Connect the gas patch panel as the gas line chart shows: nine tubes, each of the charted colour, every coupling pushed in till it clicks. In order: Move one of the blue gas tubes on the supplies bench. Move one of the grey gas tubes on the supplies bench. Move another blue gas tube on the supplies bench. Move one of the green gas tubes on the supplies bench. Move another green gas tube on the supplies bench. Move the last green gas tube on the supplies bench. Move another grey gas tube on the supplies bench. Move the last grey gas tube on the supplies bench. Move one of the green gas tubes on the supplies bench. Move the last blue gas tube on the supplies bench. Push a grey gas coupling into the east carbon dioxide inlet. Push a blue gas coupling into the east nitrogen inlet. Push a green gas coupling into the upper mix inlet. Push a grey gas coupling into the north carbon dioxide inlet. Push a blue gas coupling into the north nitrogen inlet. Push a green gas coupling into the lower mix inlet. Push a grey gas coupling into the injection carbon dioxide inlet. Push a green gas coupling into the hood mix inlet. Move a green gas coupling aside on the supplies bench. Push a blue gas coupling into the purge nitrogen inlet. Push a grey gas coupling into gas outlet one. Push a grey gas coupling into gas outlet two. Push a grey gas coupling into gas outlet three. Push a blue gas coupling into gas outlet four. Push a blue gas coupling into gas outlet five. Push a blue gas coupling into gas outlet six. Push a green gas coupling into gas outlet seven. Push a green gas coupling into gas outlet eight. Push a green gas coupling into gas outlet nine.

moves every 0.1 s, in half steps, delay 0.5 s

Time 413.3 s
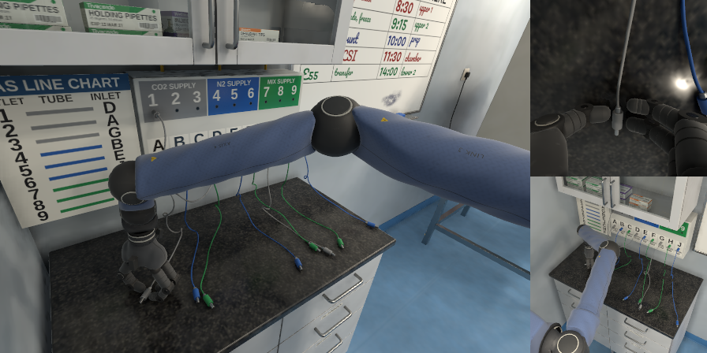C528 R431661373499600493598500480023t500477659i515521659m485522660e537539379

Rm500495500
Rt500504500i500496501m500495500
R500500498i500496501m500495500
Rt500498500i500496501m500499500
Ri500496501m500501500
Ri500496501
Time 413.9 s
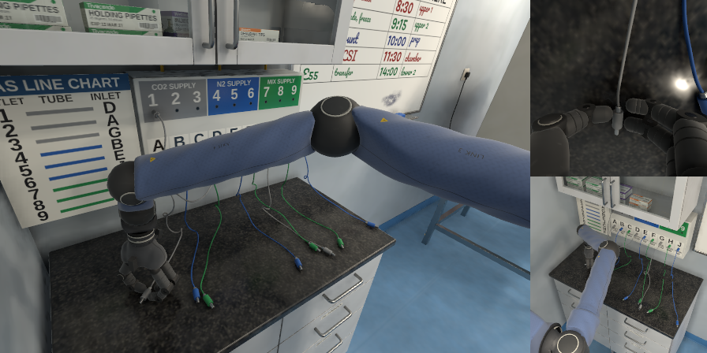C528 R431661373499600493598500481015t500481659i515518659m485518660e537539379

Ri500496501
Ri500496501
Ri500496501
Rt500508497i500496498m500494497
Rt500515492i500492495m500489494
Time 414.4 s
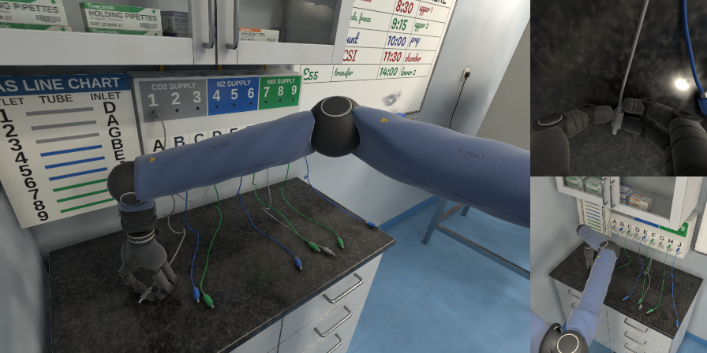C528 R431661373499600493598500481012t500480659i515513660m485516660e537539379

Rt500519489i500488492m500485492
Rt500518489i500486492m500485492
R502496498t500516490
R502490498t500516491
R501478496t500515492i500487493m500486493
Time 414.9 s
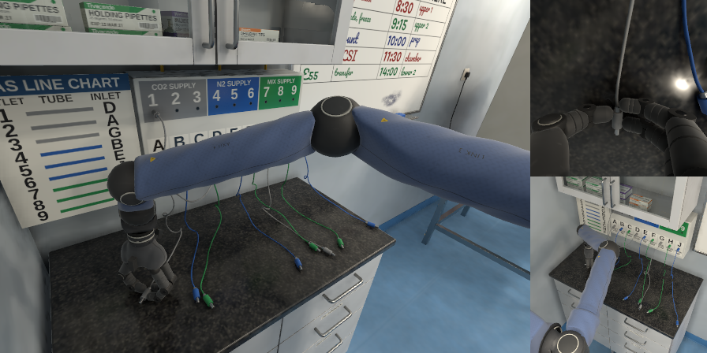C528 R431661373499600493598500481007t500483658i515510659m485515659e537539378

R501462494t500512494i500489495m500488495
R506444489m500489495
R512426481
R522404467498502500500m500488494
R532396455496506503500t500514492i500487493m500487493
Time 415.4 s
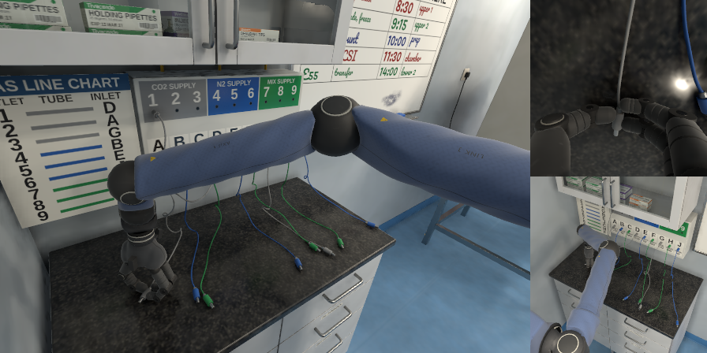C528 R431660373499600493598500481005t500485657i515510659m485515660e537538379

R529410461488524513500t500516491i500486492m500485492e565456558
R523434475478540521500t500517490i500484491m500484491e590494588
R518448488470550524500
R514450497464556526500t500517490
R513450502459560527500
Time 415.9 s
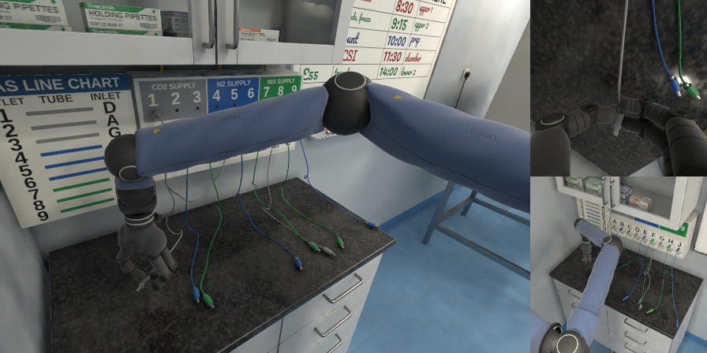C528 R435640367497600493598501479006t500485657i515510660m485515660e544524384

R515442511452562526500
R520436516446562525500
R523428524437562523500e642602577
R529424531431560520500e644608562
R536416537426556517500
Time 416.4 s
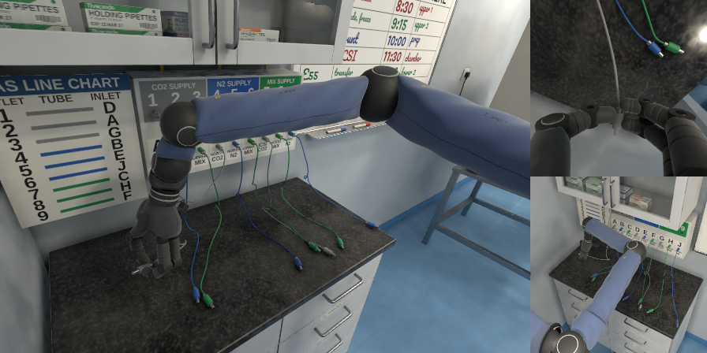C528 R439625363470592476577509437005t500485657i515510660m485514660e571530409

R542412544421552514500
R547406552417546513500
R551404557417540511500
R554404564416532509500
R555404568418524507500e599584496
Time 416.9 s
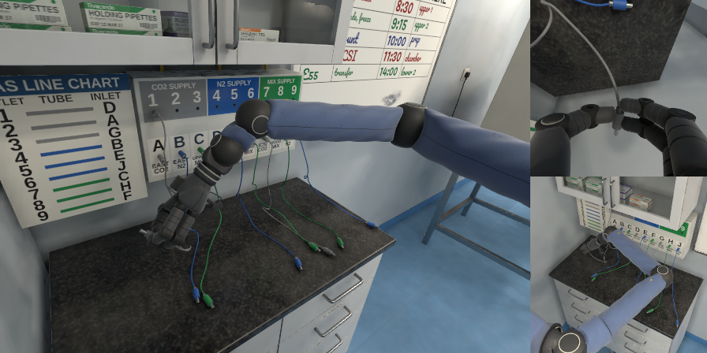C528 R445605370437566458534475409005t500485657i515510660m485514660e606554428

R552408573422518506500e586570492
R547410578426514505500
R528418588433508503500
R506426599445504503500
R470442602464500503500
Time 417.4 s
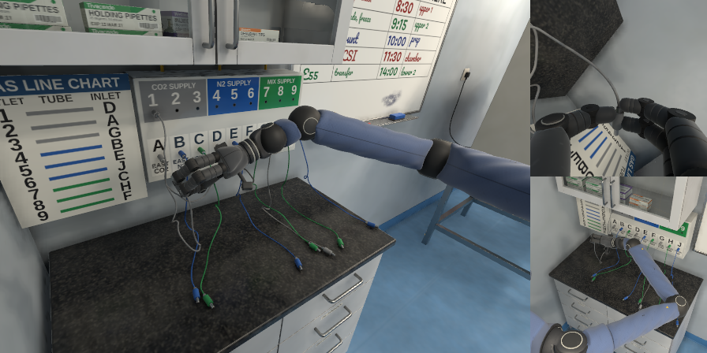C528 R457579386418528449508419442005t500485657i515510660m485514660e636577432

R439460600
R428474586
R439482570e432470498
R458488552e451474498
R474492534500504500500e469484498
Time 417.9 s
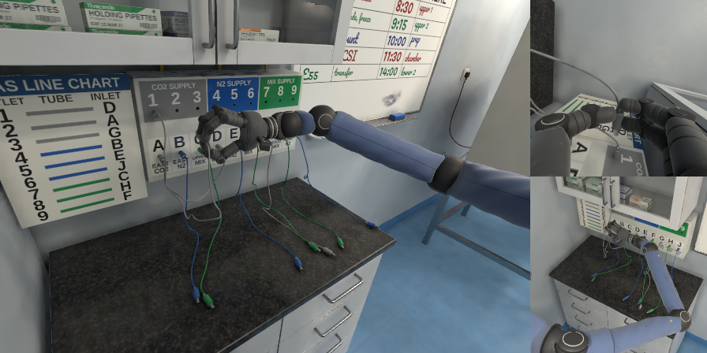C528 R459558412415500447506401490005t500485657i515510660m485514660e640586430

R485496517t500515491i500486492m500485492e483494497
Rt500514492i500487493m500487493e492498500
Rt500512494i500489494m500488494
hold
hold
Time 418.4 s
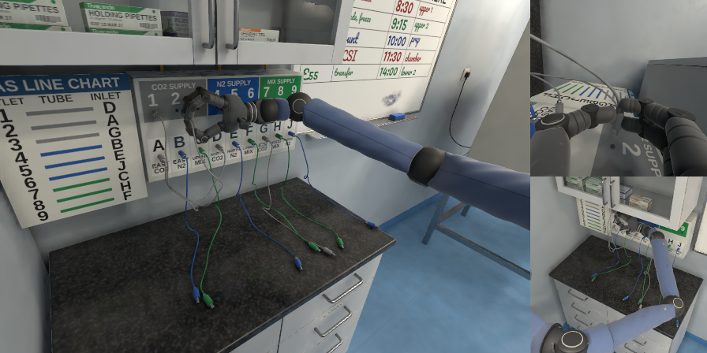C528 R447554427415499447507401491005t500485657i515510660m485514660e625579430

hold
hold
hold
hold
hold
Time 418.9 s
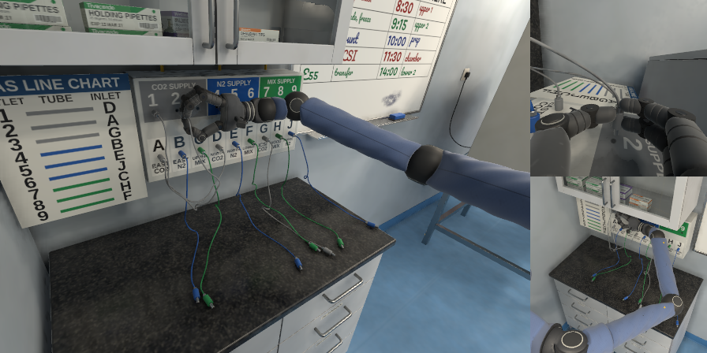C528 R446555428414499448507401491005t500485658i515510660m485514660e624579430

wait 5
R497496505495500497500
R494496511493500495500
R492498512
R491498504
R490496500
R489494498
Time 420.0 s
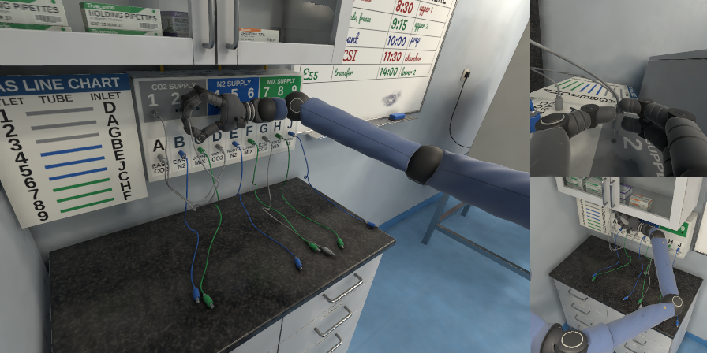C528 R446555428414499448506401491005t500485658i515510660m485514660e624578430

R491496498
R494496499
R496496501
R497496505t500514492i500488493m500487493
R497498505
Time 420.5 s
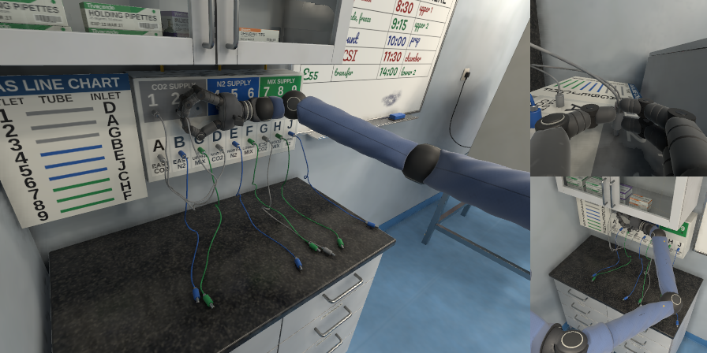C528 R444555431414499448504400494005t500485658i515510660m485514660e621577430

R499498506i500487493m500486493
Rt500516491i500485492m500485492
Rt500518489i500484490m500483491
hold
hold
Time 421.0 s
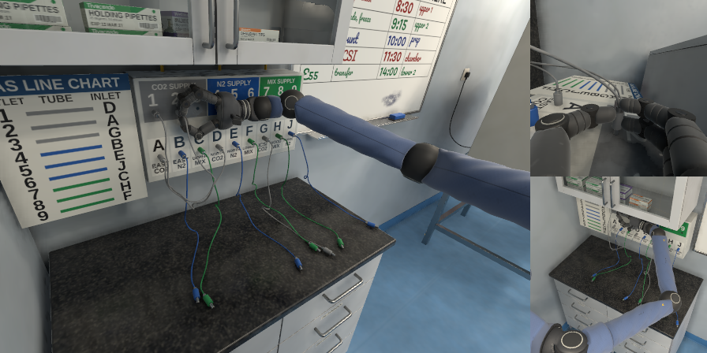C528 R443555432414499448504400494005t500485658i515510660m485514660e619577429

hold
R496498503
R493498507
R494498509
R492498512
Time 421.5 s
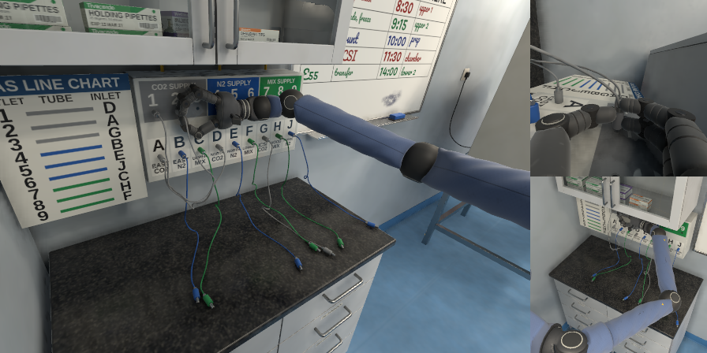C528 R442555432414499448504400494005t500485658i515510660m485514661e619576429

R491498514
R491498514
hold
R493500507
hold
hold
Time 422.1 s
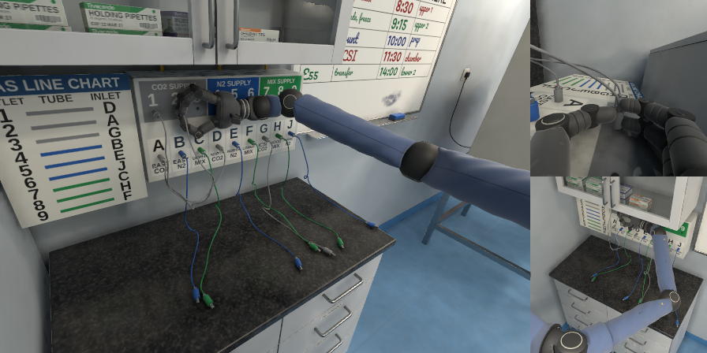C528 R442555433414499448504400494005t500485658i515510660m485514661e617576429

R495498505t500516491i500486492m500485492
R496498503t500507496i500496496m500494495
R498498502t500496500i500507499m500504498
R498498500t500492502i500511500m500507499
R500498500t500491502i500511501m500507500
R505496495t500494501i500508501
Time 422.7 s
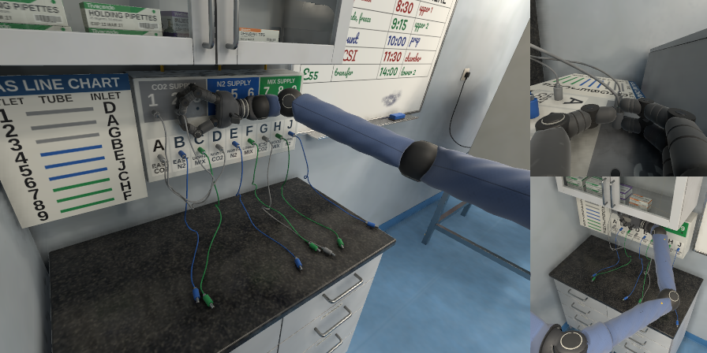C528 R441555434414499448504400494005t500485658i515510660m485514661e617576429

R516494499t500498500i500502500m500505501
R527494501
R544498495m500501500
R560502484t500501500i500499500m500499500
R575506460m500498500
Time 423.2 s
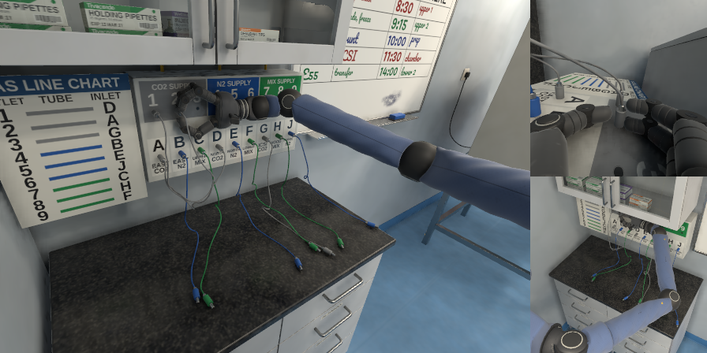C528 R441555435414500449504400494023t500477659i515522660m485521660e618576429

R584512442504498499500e591528504
R586530429527498503500e599504506
R583550428553496508500e603482505
R575568438575490509500e587456507
R568576453588486511500e573438507
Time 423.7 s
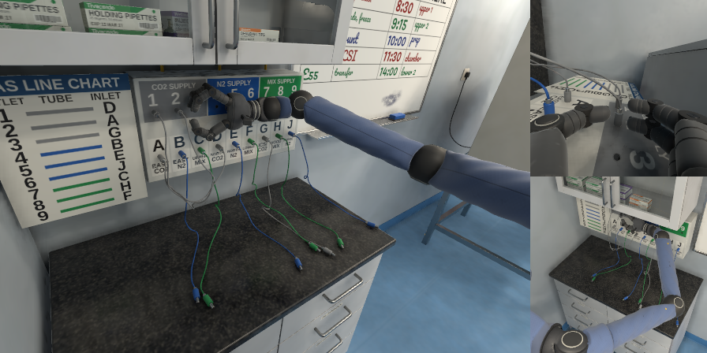C528 R454556432414500449504400494023t500477659i515522660m485523660e631580431

R561576469594480509500e557426507
R561578477594476509500e544426507
R562572485591470508500
R565568489589464506500
R566564493587458505500
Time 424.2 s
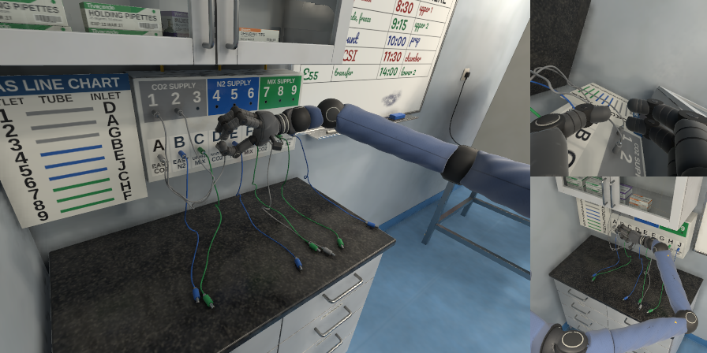C528 R475570417416518450513416448022t500477659i515522660m485522660e656574433

R566562495584454503500
R569558496582450502500
R571556500580446502500
R578554500575440499500
R582552502571434496500e504444497
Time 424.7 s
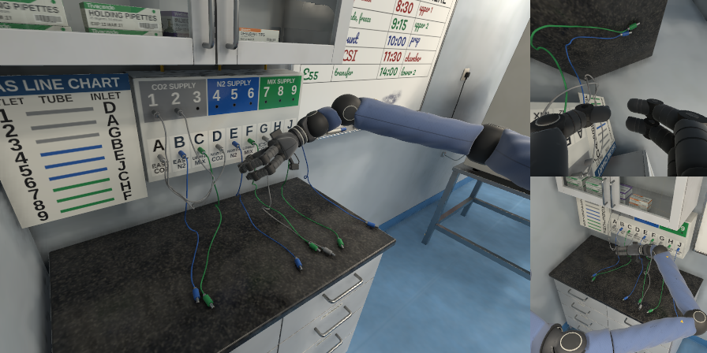C528 R492591415425549455541480411022t500477659i515522660m485522660e667557434

R586548501566430493500e497446496
R590548502562426491500e499450496
R597546503557422488500e497454496
R601546506552420485500e491454496
R606544507545418481500
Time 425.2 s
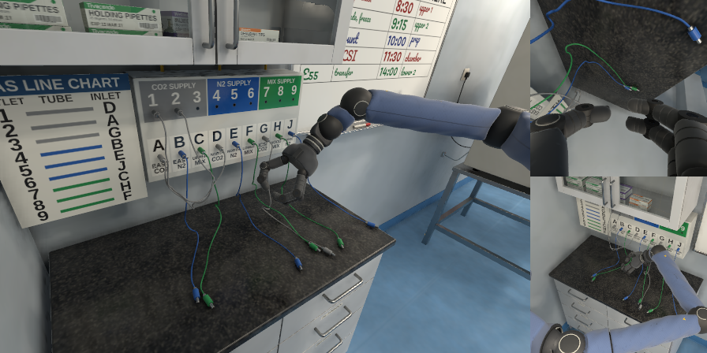C528 R513607416443574464578535449022t500477659i515522660m485522660e671544433

R608546506540416477500
R599546506532424477500e476444495
R585546507524436477500e470426492
R558540504515456483500e474448495
R533536501508476488500e480484500
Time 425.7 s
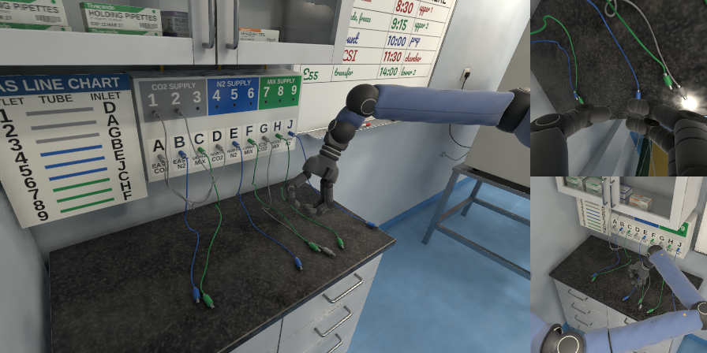C528 R539621419471592475589536529022t500477659i515522660m485522660e673533432

R514522499503490493500
R504506499
hold
hold
hold
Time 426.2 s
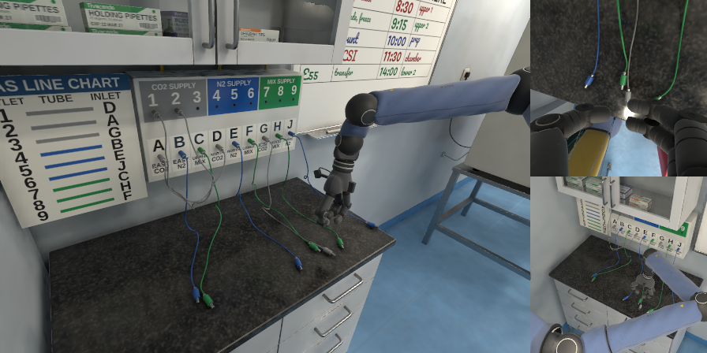C528 R560634422495599484566515574022t500477659i515522660m485522660e670522430

hold
hold
R500496498
hold
hold
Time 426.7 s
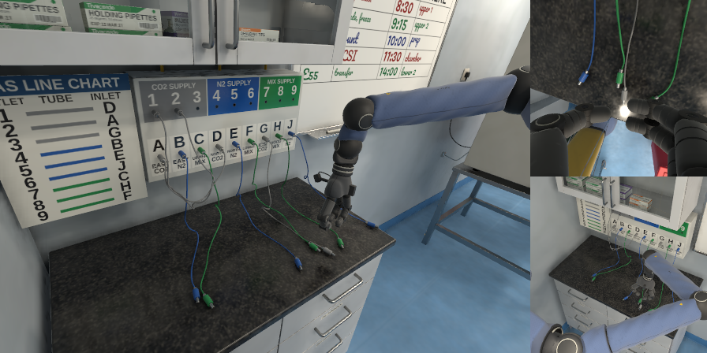C528 R560634422496599485565514574022t500477659i515522660m485522660e669521430

R499496496
hold
R500506498500502500500
R502526498498504500500
R502548498496506501500
R502568500496506499500
R500574500496506499500
R500576498496506501500e491538508
R500564498
R501548496
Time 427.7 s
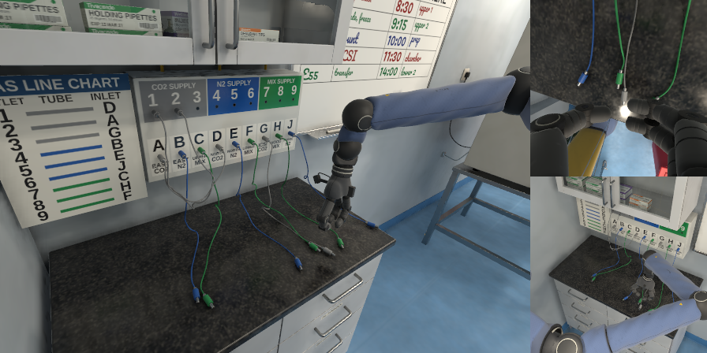C528 R560637422496599484567515573022t500477659i515522660m485522660e668525431

R501532496
R500518498
R500508498
R500502498
hold
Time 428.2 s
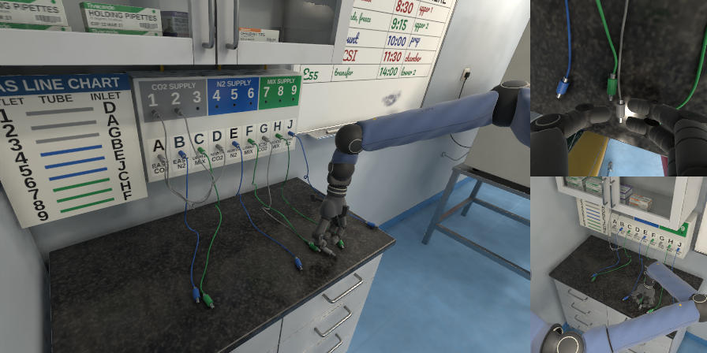C528 R560656422496598480570517570022t500477659i515522660m485522660e665533433

Rt500499500
hold
hold
hold
Ri500501502
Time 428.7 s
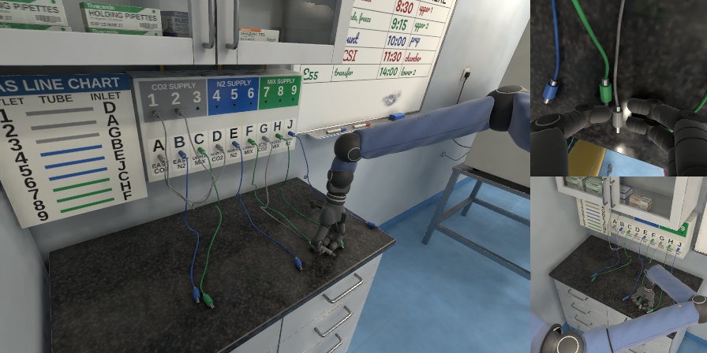C528 R560660422495598481570517570022t500478658i515521659m485522660e665534433

hold
hold
R501500496498496500500t500500501
R501500494498490500500t500504501i500497502m500496500
Rt500505500i500496501m500495500
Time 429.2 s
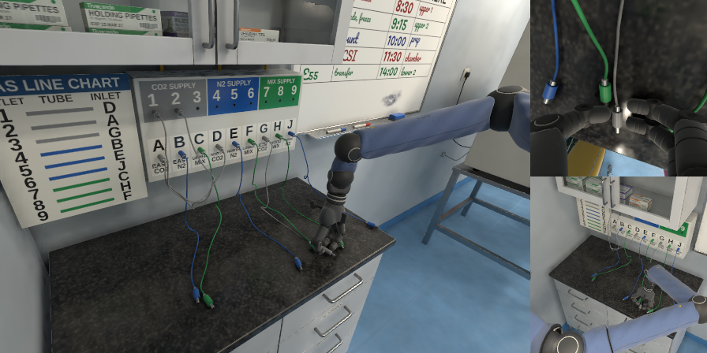C528 R560660422495598481570517570022t500477658i515521659m485522660e665535433

R499500494500496498500t500505500i500496501m500495500
Rt500504500i500495501m500495500
Ri500496501m500495500
Rt500503500i500495500m500495500
Rt500498500i500495500m500500499
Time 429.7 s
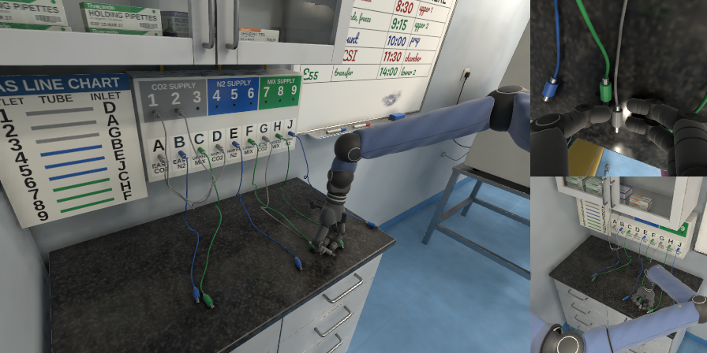C528 R560660422495598481567518572017t500480659i515519660m485519660e665534433

Ri500495500m500500499
Rt500506497i500496497m500494497
Rt500508496i500497497m500493497
Rt500507497i500498498m500494498
R502494498t500507497
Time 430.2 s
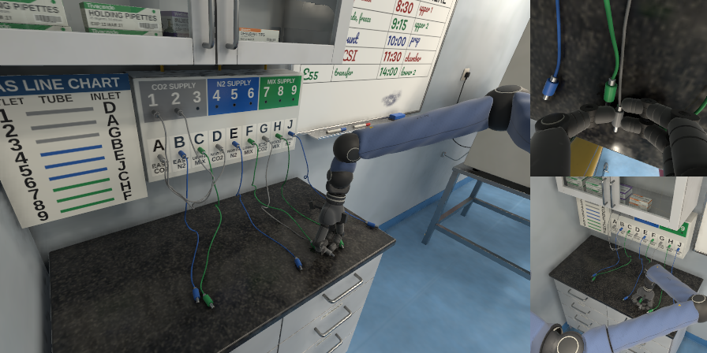C528 R560660422496598480567517573008t500483658i515512660m485514661e664534433

R502488498i500497499m500493497
R499476496t500508496i500496498m500492496
R499462496t500508496i500495498m500491496
R499442496t500509496e511474496
R497424496500502500500t500509495i500494497m500490495e511468494
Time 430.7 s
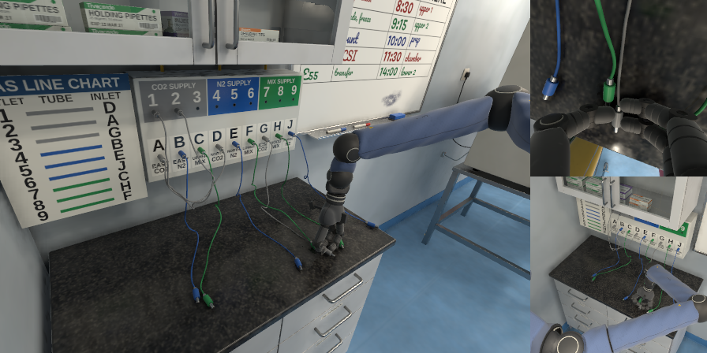C528 R560660422496598480567517573007t500484658i515511659m485514660e664534433

R478406492497514505500t500510494e517470492
R453400489490532510500m500489495e523482493
R424412487481556516500t500511494i500492496e526504497
R399432484471574520500i500491495m500488494e525528501
R391446486465582519500t500512493e521542504
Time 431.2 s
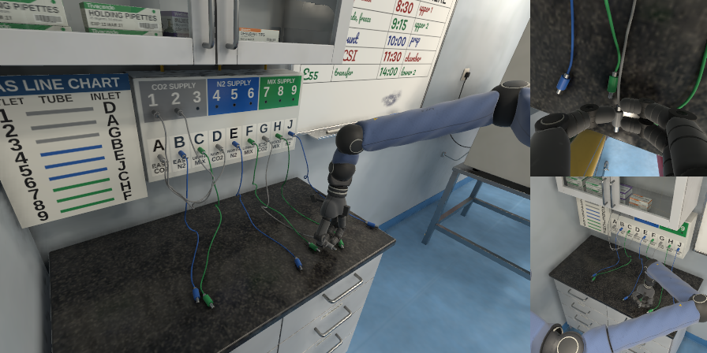C528 R560649422496598480567517572006t500484659i515511660m485514661e667529432

R391446488459584519500i500491495m500487494e517548503
R400442490452582516500t500513492i500490495e521548502
R406440489448580513500
R414440491441576510500t500515491i500489494m500486493
R419438492436574507500
